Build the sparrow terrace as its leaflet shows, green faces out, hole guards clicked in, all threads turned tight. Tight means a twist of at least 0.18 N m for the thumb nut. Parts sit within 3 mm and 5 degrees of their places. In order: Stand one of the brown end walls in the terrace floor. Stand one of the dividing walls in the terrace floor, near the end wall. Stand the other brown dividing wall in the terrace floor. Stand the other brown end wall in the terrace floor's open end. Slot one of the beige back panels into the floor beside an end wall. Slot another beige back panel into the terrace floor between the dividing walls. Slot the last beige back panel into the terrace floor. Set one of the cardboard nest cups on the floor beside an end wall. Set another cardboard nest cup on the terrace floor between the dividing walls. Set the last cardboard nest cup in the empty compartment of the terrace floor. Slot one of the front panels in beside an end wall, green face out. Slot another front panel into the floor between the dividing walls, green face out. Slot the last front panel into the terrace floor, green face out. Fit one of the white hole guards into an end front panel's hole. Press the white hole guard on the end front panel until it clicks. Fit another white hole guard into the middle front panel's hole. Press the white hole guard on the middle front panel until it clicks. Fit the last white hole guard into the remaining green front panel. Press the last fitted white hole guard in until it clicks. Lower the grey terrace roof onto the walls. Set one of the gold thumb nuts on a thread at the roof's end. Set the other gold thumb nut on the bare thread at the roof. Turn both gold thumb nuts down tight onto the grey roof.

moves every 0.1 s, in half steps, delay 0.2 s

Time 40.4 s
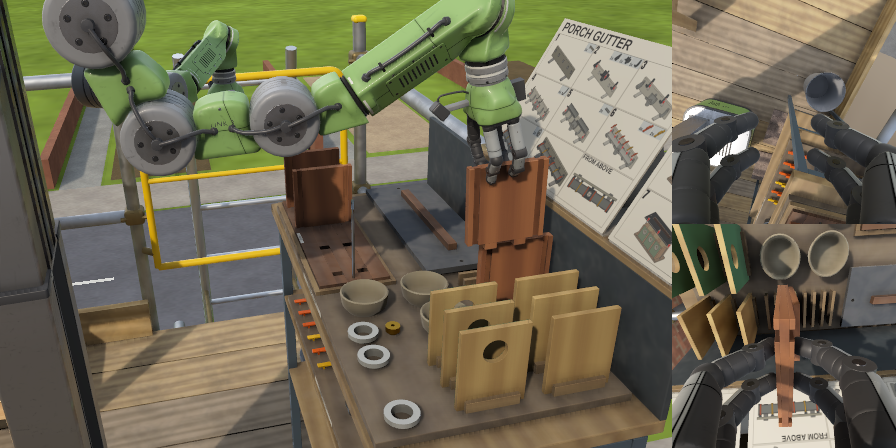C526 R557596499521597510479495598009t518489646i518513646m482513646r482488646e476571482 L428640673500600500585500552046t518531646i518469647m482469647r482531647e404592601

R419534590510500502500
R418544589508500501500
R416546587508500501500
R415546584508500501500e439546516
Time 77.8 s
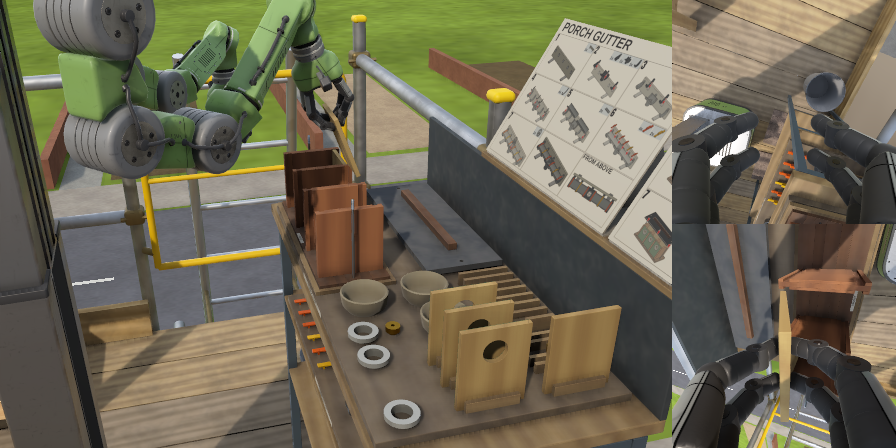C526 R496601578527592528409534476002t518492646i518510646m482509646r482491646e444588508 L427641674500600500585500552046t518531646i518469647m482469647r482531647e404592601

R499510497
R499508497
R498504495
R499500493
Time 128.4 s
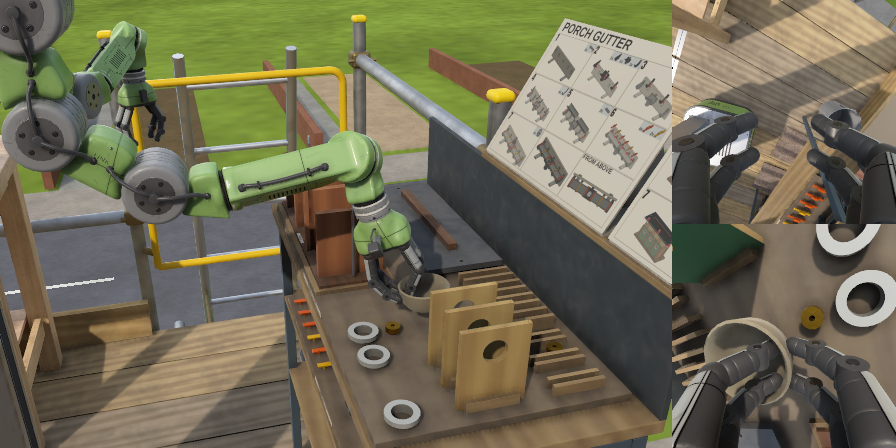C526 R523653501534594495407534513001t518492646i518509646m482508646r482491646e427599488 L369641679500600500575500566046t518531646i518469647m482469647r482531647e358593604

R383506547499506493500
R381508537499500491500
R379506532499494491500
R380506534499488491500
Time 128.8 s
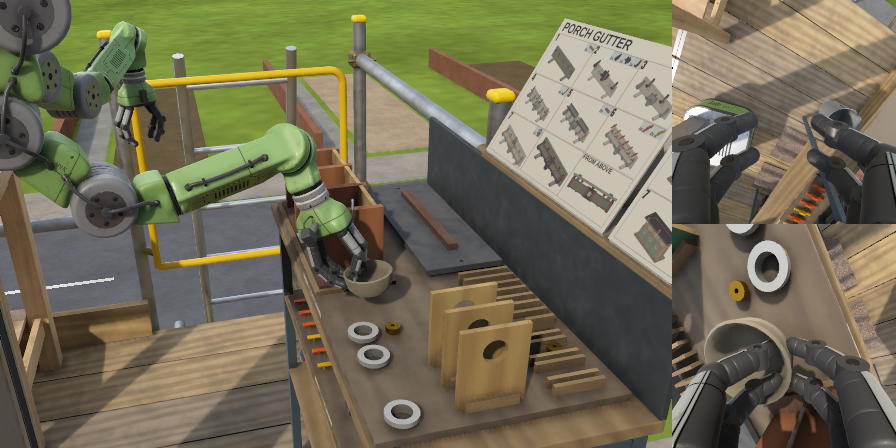C526 R496654514540591490411541520001t518492646i518509646m482508646r482491646e400605484 L369641679500600500575500566046t518531646i518469647m482469647r482531647e358593604

R388506546499482491500
R402504563499476491500
R428504585501470492500
R454504596500466494500
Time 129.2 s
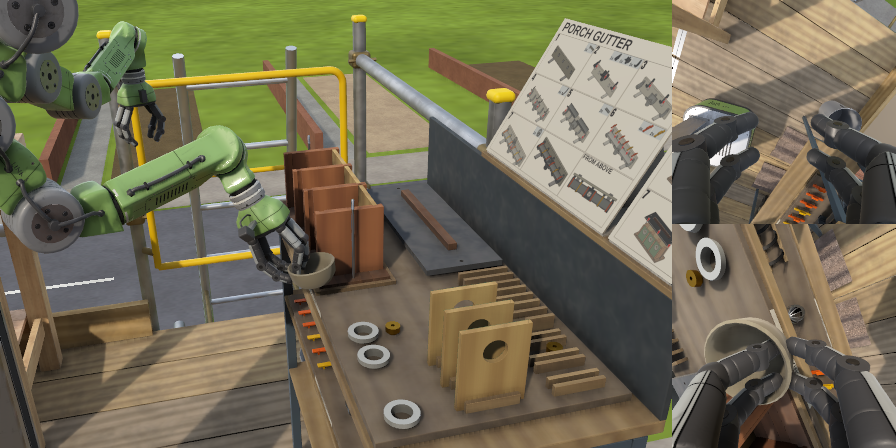C526 R474654522547588493413547513001t518492646i518509646m482508646r482491646e388604474 L369640679500600500575500566046t518531646i518469647m482469647r482531647e358593604

R476502585500472496500
R488502564502480496500
R496502535503488499500
R500500511
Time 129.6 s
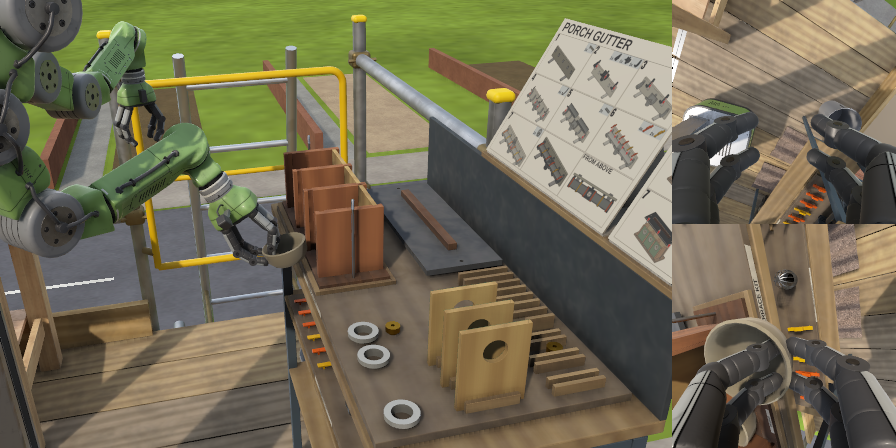C526 R463654542553585503415553493001t518492646i518509646m482508646r482491646e391605473 L369641679500600500575500566046t518531646i518469647m482469647r482531647e358593604

hold
hold
R528504505t501514493i500480490m500481491r500520491
R556508512t501526484i500463475m500465476r500536476
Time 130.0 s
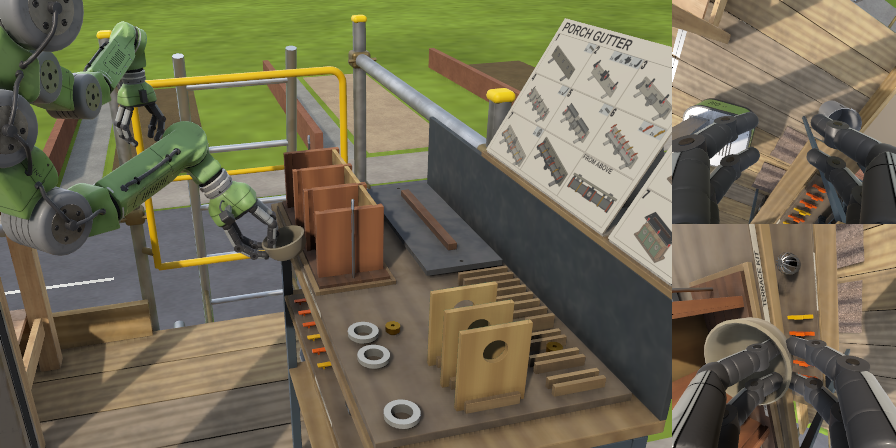C526 R463655545553585506416553490001t518492646i518509646m482508646r482491646e392605474 L369641679500600500575500566046t518531646i518469647m482469647r482531647e358593604

R571508517t501538470i500451453m500451455r500549455
R574510515t501539468i500449449m500450451r500550451
R574510514t501538469i500450450m500451452r500549452
R570508514
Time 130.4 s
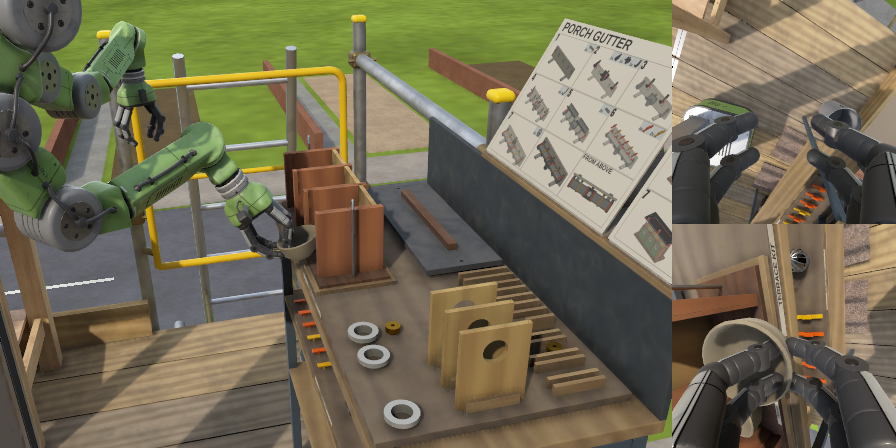C526 R474656548552585506416553490000t518494645i518508646m482507645r482493645e397607483 L369641679500600500575500566046t518531646i518469647m482469647r482531647e358593604

R554506510
R536508506
R524508504
R518508503t501530479i500457466m500458467r500541467
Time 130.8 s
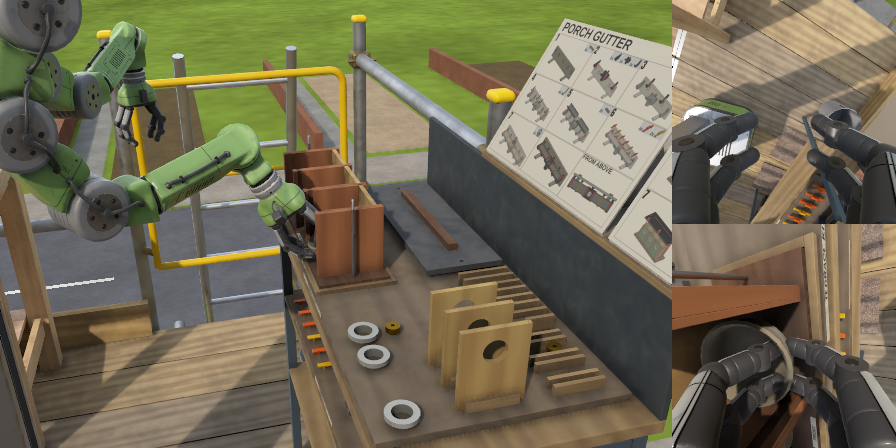C526 R486658550552585506415553490000t518494645i518508646m482507645r482493645e403607489 L369641679500600500575500566046t518531646i518469647m482469647r482531647e358593604

R511506500t500511495i500483492m500483492r500517492
R504502500t500499500i500500501m500500501r500500501
R499502497t500499500i500501500m500501500r500499500
Rt500499499i500501499m500501499r500499499
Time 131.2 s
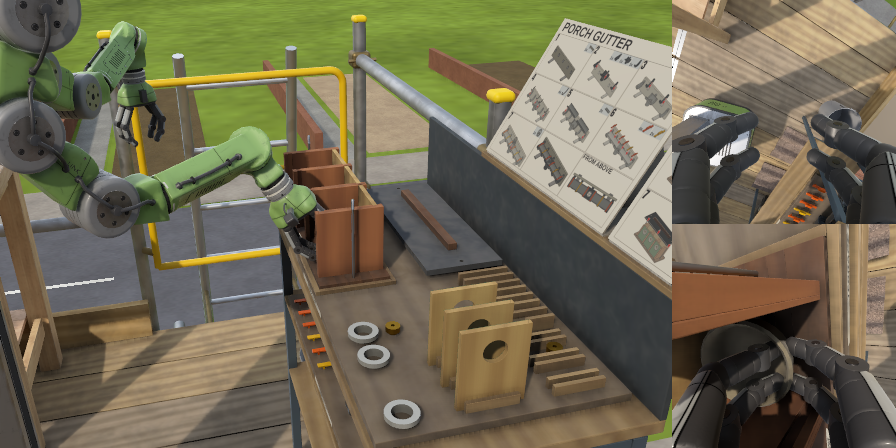C526 R491660552552585506416553490000t518493646i518508646m482508646r482492646e405607491 L369641679500600500575500566046t518531646i518469647m482469647r482531647e358593604

Rt500499499i500502499m500501499r500499499
Rt501495499i500506499m500506499r500495499
Rt501492500i500509500m500509500r500492500
Rt501491501m500510501r500492500
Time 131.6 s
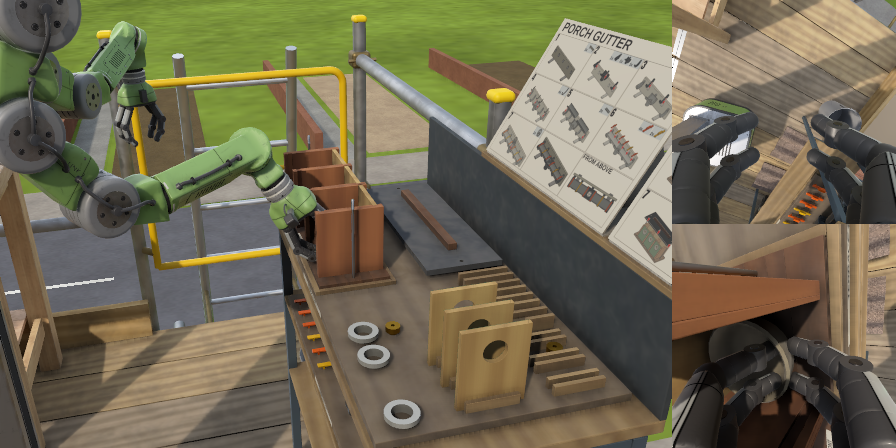C526 R491660552553585506416553490005t518490646i518511646m482510646r482489646e405607491 L369641679500600500575500566046t518531646i518469647m482469647r482531647e358593604

R499496497t500495501i500504501m500505501r500495501
R492470494i500502501
R483440493502502501500
R490408494505512504500
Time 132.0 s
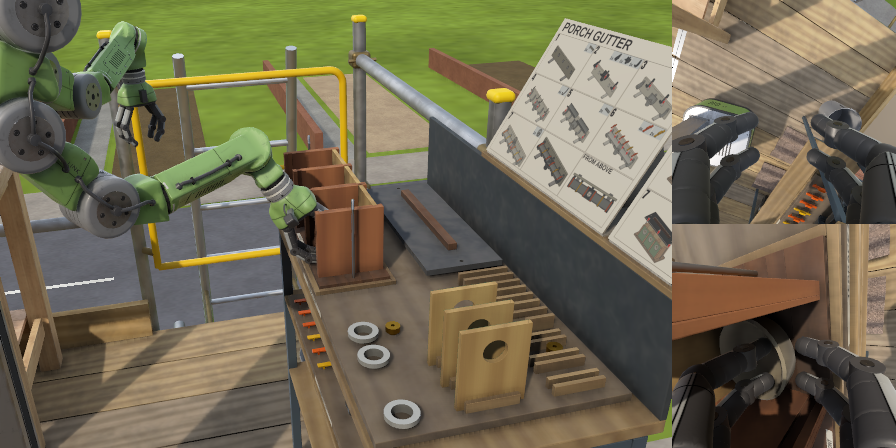C526 R491660551553585506416553490021t519481646i518518646m482519646r482482646e405607491 L369641679500600500575500566046t518531646i518469647m482469647r482531647e358593604

R501390492508524506500
R517382481512532507500
R531388467513536510500
R547402444515540511500
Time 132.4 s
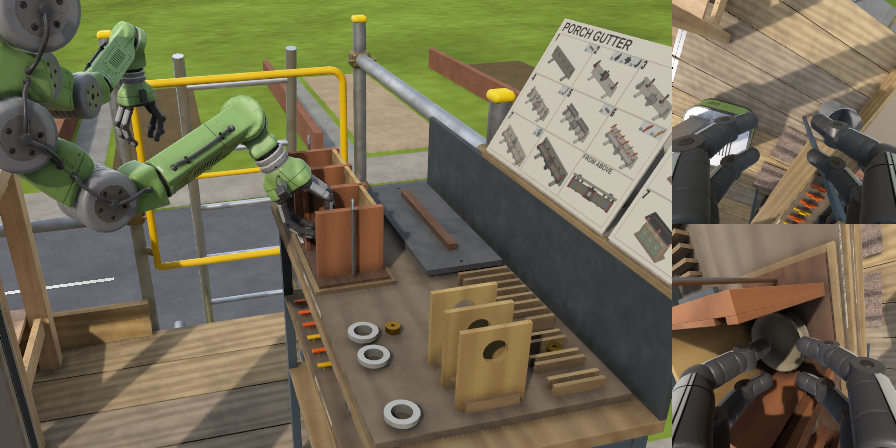C526 R489642550551586505414551500022t518481646i518519647m482519646r482481647e405603491 L369640679500600500575500566046t518531646i518469647m482469647r482531647e358593604

R559422421516542513500
R566446404516542513500
R571466397514542512500
R572484395512540512500
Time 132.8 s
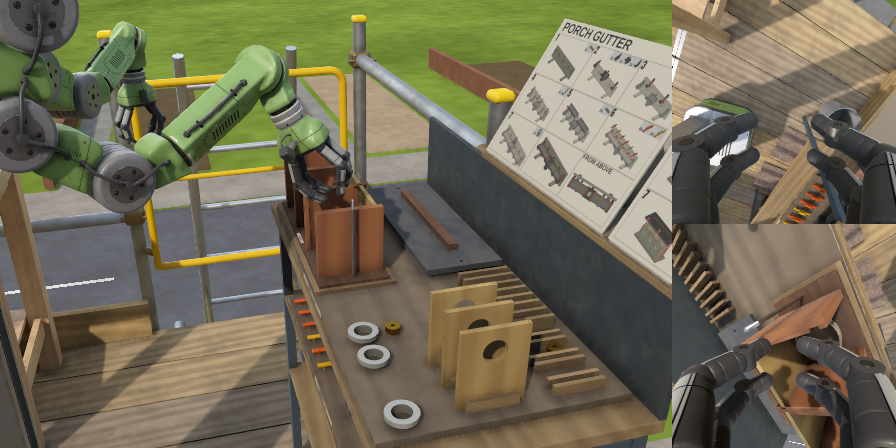C526 R497622539545589501415543529022t518481646i518519647m482519646r482481647e413597495 L369641679500600500575500566046t518531646i518469647m482469647r482531647e358593604

R572496395513540510500
R572504394513540510500
R573508392513538510500
R570512393511538509500
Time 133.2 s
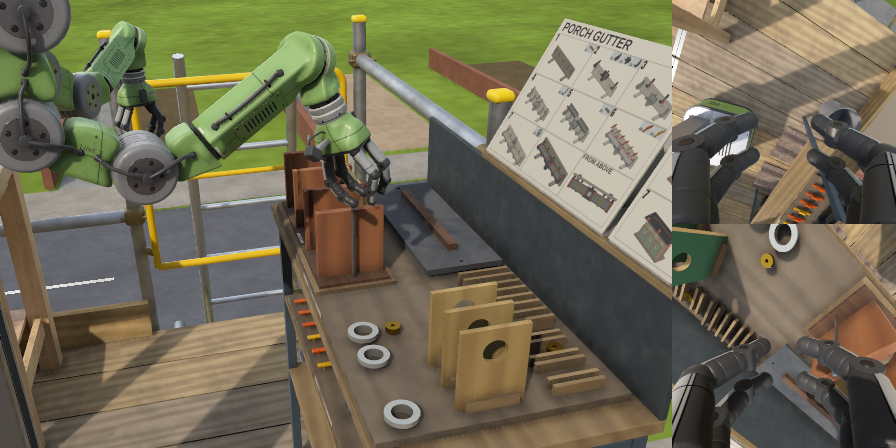C526 R512617518537593499424531557022t518481646i518519647m482519646r482481647e425593493 L369640679500600500575500566046t518531646i518469647m482469647r482531647e358593604

R569514392511538509500
R567514391513538510500
R566518393513540510500
R561524400515542511500
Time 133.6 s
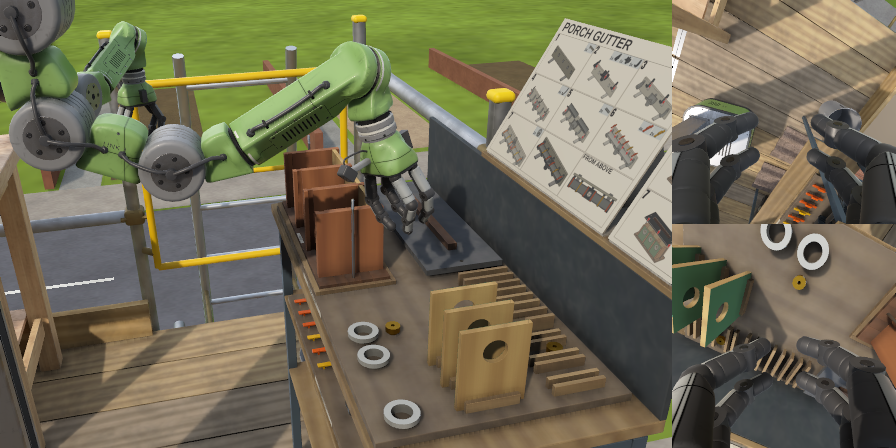C526 R529620492528596499444517581022t518481646i518519647m482519646r482481647e443587484 L369641679500600500575500566046t518531646i518469647m482469647r482531647e358593604

R551532413515540511500
R535542443511532509500
R516544472508522508500
R503530493
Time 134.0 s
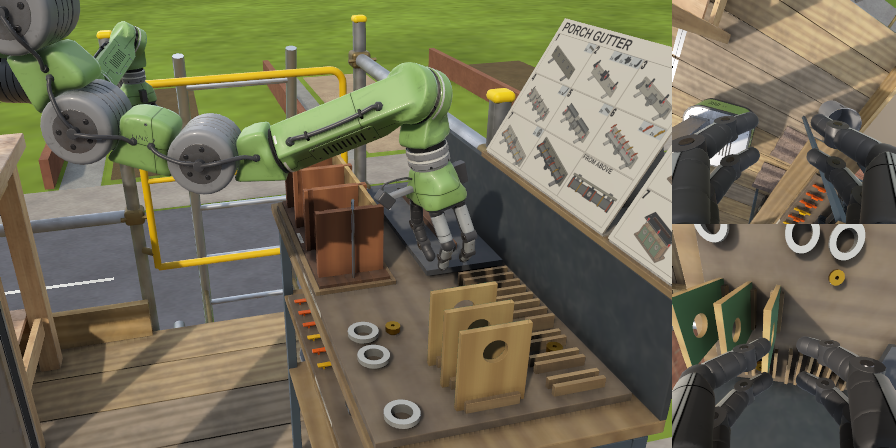C526 R541626473519598503470503595022t518481646i518519647m482519646r482481647e455581476 L369640679500600500575500566046t518531646i518469647m482469647r482531647e358593604

hold
R500502500501500498500
hold
hold
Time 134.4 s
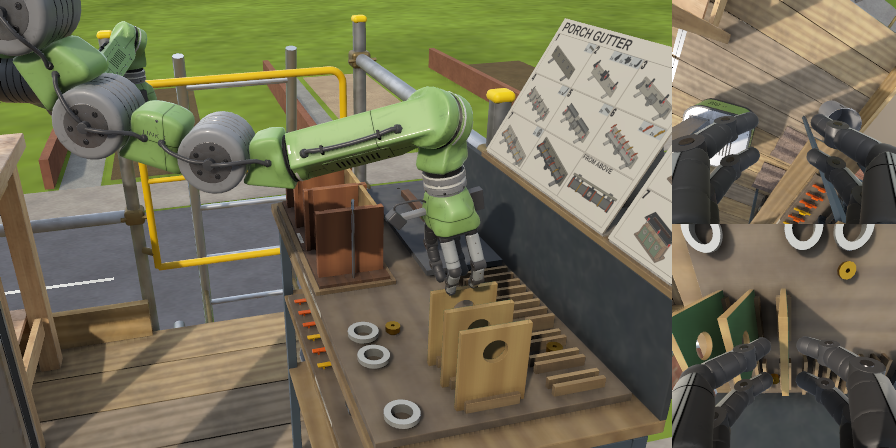C526 R542631471516599504476500597022t518481646i518519647m482519646r482481647e456582475 L369641679500600500575500566046t518531646i518469647m482469647r482531647e358593604

hold
hold
R499516497
R499532497t500502500i500497500m500498500r500503500
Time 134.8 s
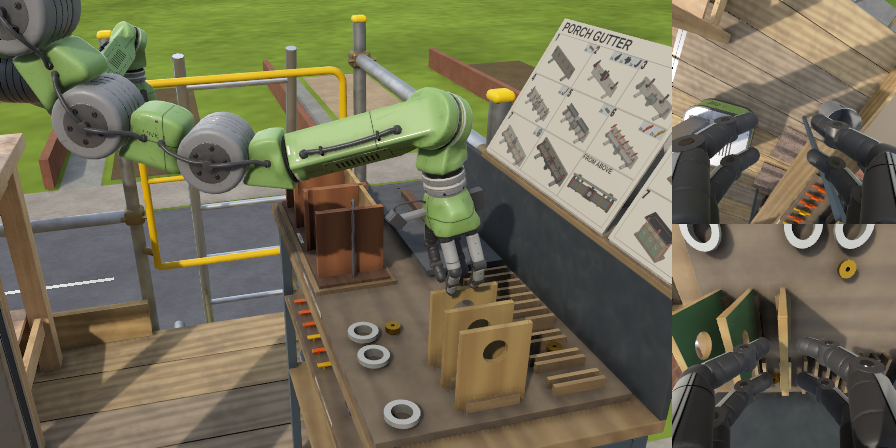C526 R543631471517598504476500597022t518481646i518519647m482519646r482481647e456582475 L369641679500600500575500566046t518531646i518469647m482469647r482531647e358593604

R501538498t500504500i500495500m500495500r500505500
R501532498i500495500r500505500
R499520497t500504500i500495500m500495500r500505500
Rt500504500i500495500m500495500r500505500
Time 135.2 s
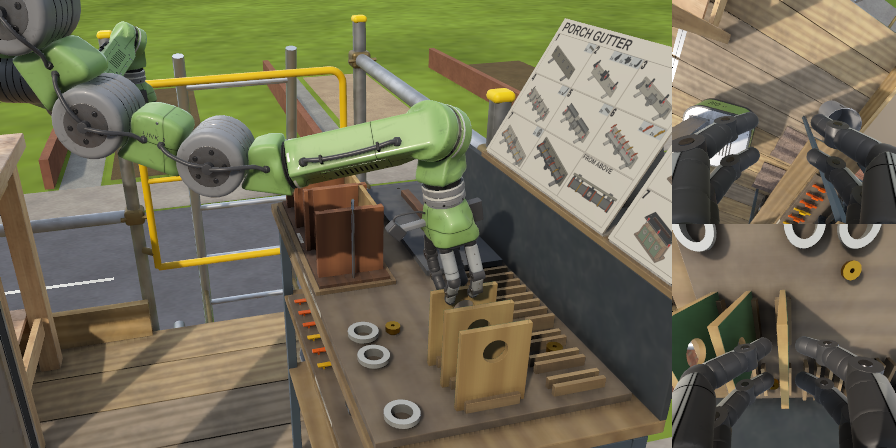C526 R543637471517599504476500597017t518484646i518516647m482516646r482484647e456584475 L369641679500600500575500566046t518531646i518469647m482469647r482531647e358593604

Rt500504500i500495500m500495500r500505500
Rt500504500i500495500m500495500r500505500
Rt500504500i500494500m500498500r500501500
Rt500507497i500488495m500489495r500512495
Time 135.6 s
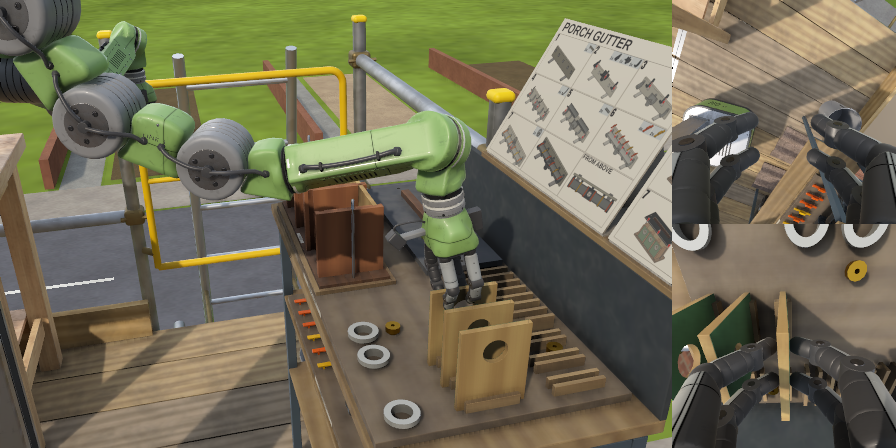C526 R543639471517598504476500597007t518488646i518511647m482511647r482489647e456584475 L369641679500600500575500566046t518531646i518469647m482469647r482531647e358593604

Rt500521488i500468480m500468480r500533480
Rt500533476i500454460m500454462r500547461
Rt500536473i500452455m500452457r500549456
R501494498t500535474i500452456
R501468498t500534475i500452457r500548458
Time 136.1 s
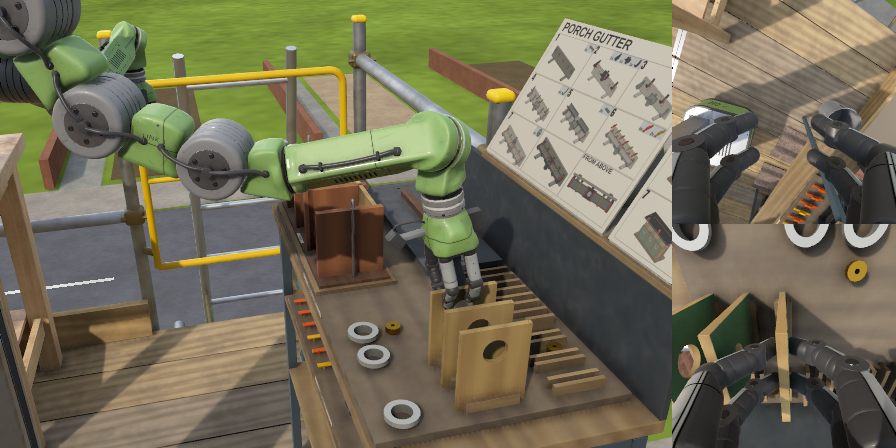C526 R543639471517598504476500597002t518491645i518508646m482509645r482491646e456584475 L369641679500600500575500566046t518531646i518469647m482469647r482531647e358593604

R499440497500498500500
R496426505498492499500
R490424520496484498500
R479432552494472498500
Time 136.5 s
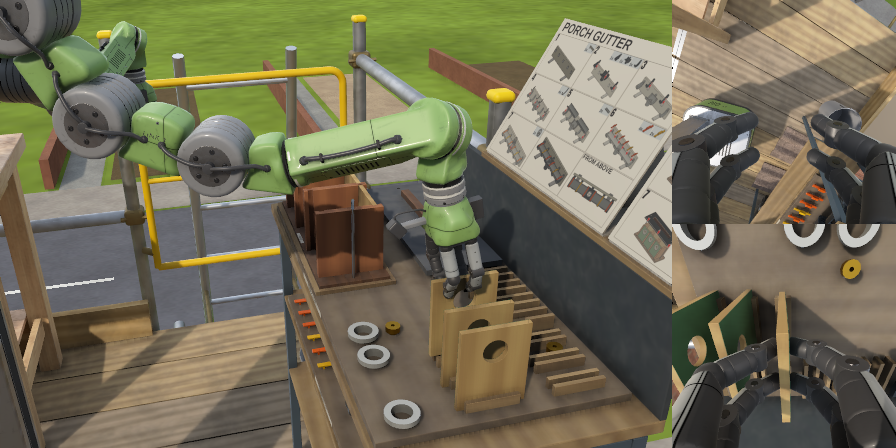C526 R543631471517598504475500597001t518491645i518509646m482509645r482492646e456581476 L369641679500600500575500566046t518531646i518469647m482469647r482531647e358593604

R466440581493462497500
R458450602493460497500
R455454609495460496500
R452458610495462496500
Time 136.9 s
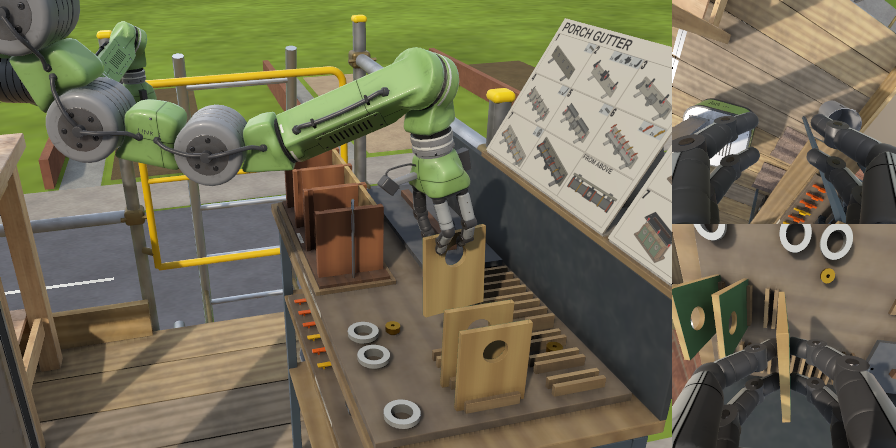C526 R538618481519598503458505591001t518491645i518509646m482509645r482492646e453580480 L369640679500600500575500566046t518531646i518469647m482469647r482531647e358593604

R452460610495462496500
R450460609495462496500
R448462609496462494500
R447462608496462494500
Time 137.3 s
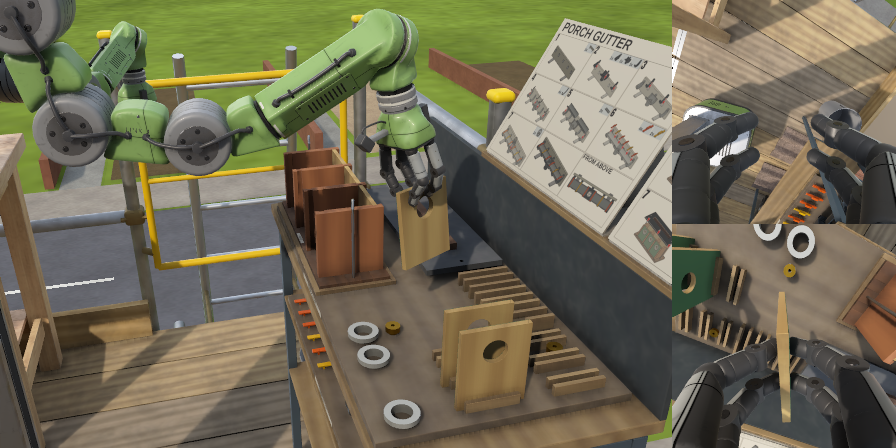C526 R528608508522597505433512573001t518491645i518509646m482509645r482492646e445579492 L369641679500600500575500566046t518531646i518469647m482469647r482531647e358593604

R445462607497462492500
R443466606497462492500
R439472605497464492500
R434478602499464493500
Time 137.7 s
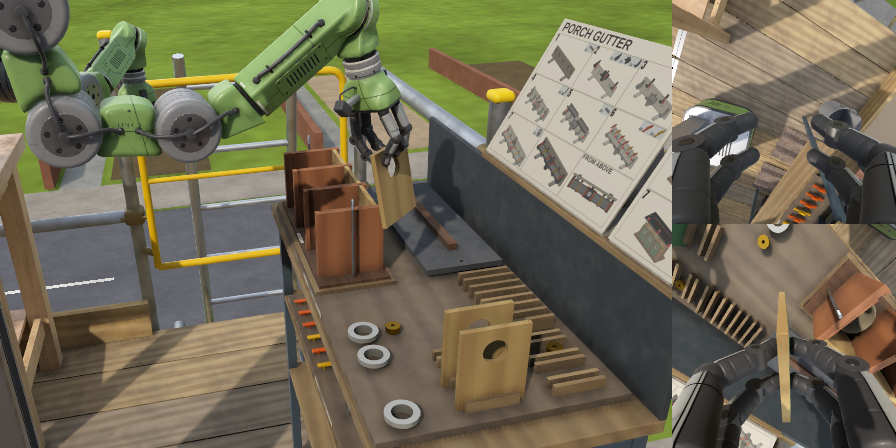C526 R518601529525597507418517554001t518491645i518509646m482509645r482492646e440578499 L369641679500600500575500566046t518531646i518469647m482469647r482531647e358593604

R430484601500464494500
R426492599500466496500
R423498598500468496500
R422502595500468494500
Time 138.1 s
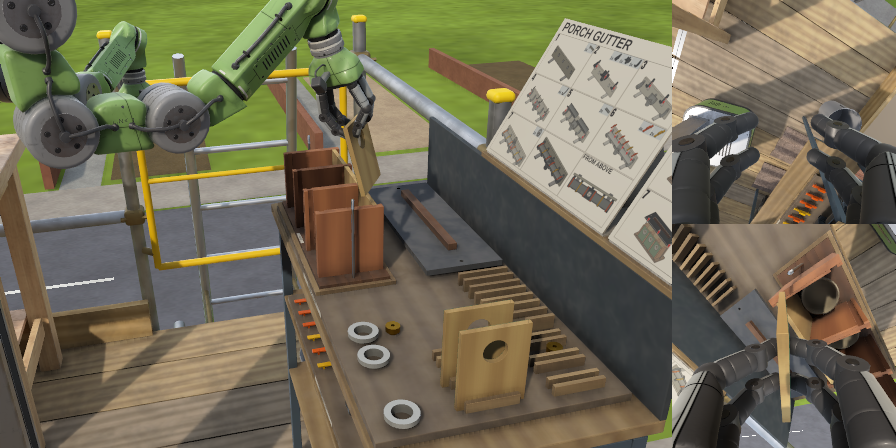C526 R504596552528595512408524530001t518491645i518509646m482509645r482492646e433578506 L369641679500600500575500566046t518531646i518469647m482469647r482531647e358593604

R420504594500466494500
R418506594500466494500
R419508592503466493500
R420512588503468493500
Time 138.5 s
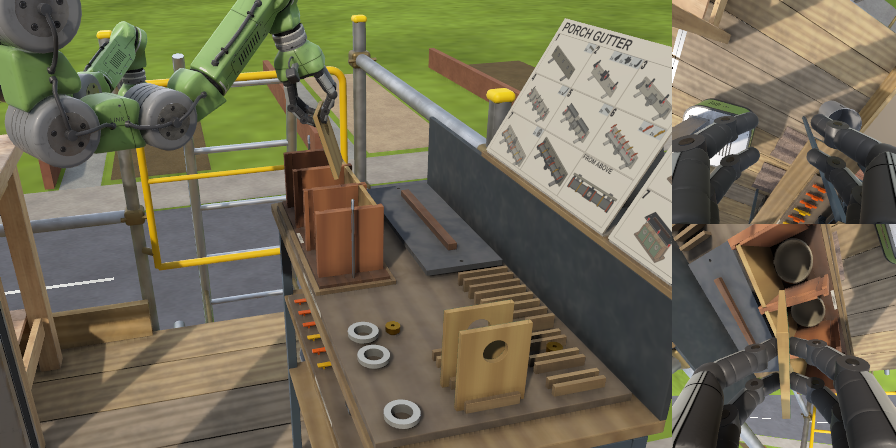C526 R485596576529594519404529504001t518491645i518509646m482509645r482492646e424580515 L369641679500600500575500566046t518531646i518469647m482469647r482531647e358593604

R425514582502470494500
R439512563503476497500
R458510543503484497500
R479504519503492499500
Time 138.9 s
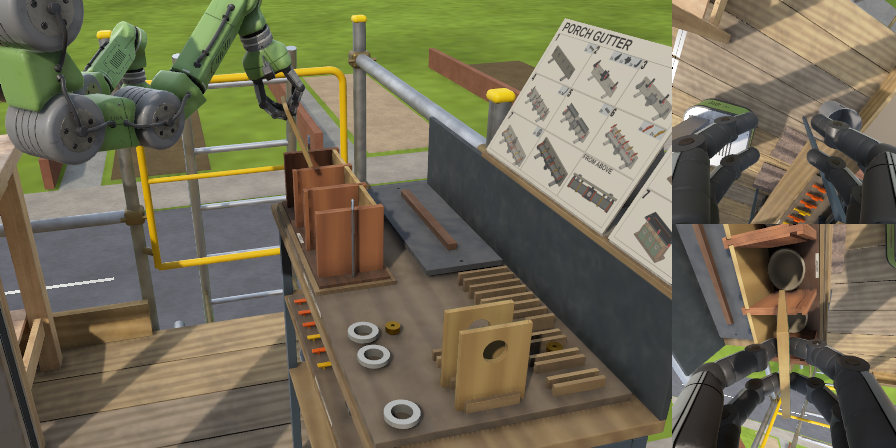C526 R468599595528592526407533482001t518491645i518509646m482509645r482492646e418582521 L369641679500600500575500566046t518531646i518469647m482469647r482531647e358593604

R492500503
hold
Ri500452456m500452459r500547458
hold
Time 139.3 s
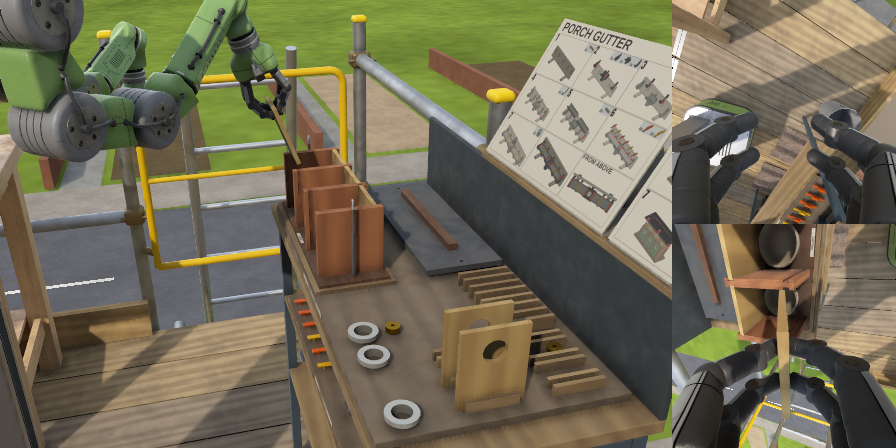C526 R464600599527592528409534478001t518491645i518509646m482509645r482492646e417582522 L369641679500600500575500566046t518531646i518469647m482469647r482531647e358593604

hold
R499502497502500501500
R500506496504500502500
R500508496504500502500
R500508496
